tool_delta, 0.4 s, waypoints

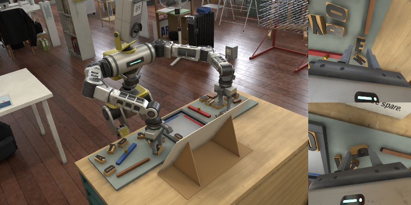R -71 862 1044, 0 100 0, -46 0 -89, 50. L 300 827 1308, 0 100 0, 61 0 -79, 43. Base. Camera 904, -5 51 86, 100 10 0

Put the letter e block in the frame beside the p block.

R501497467500500498492 L500500500500500500500 B500500500
